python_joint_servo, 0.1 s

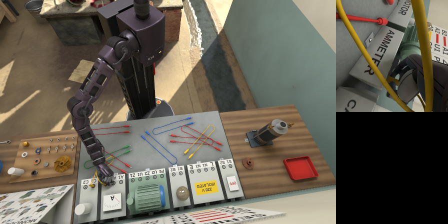R joints 22 70 -90 58 -79 -50 115, 379 -603 65, 51 -76 -40, 84 54 6, 0, tips 11 30 89, 15 48 92, 5 38 52, -8 37 47, -19 35 43. Torso joints 787. Base. Camera 623 -422 1026, -31 34 -89, 69 72 3
arm.servo_j([0.377, 1.223, -1.571, 1.007, -1.373, -0.865, 2.006])
arm.gripper.move(0.000)
arm.move_thumb(0.011, 0.030, 0.089)
arm.move_index(0.015, 0.048, 0.092)
arm.move_middle(0.005, 0.038, 0.052)
arm.move_ring(-0.008, 0.037, 0.047)
arm.move_little(-0.019, 0.035, 0.043)
torso.move(0.787)
base.move(0.000, 0.000, 0.000)

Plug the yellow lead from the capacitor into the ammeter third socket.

arm.servo_j([0.373, 1.229, -1.567, 1.027, -1.361, -0.874, 1.985])
arm.gripper.move(0.003)
arm.move_thumb(0.011, 0.027, 0.089)
arm.move_index(0.015, 0.051, 0.092)
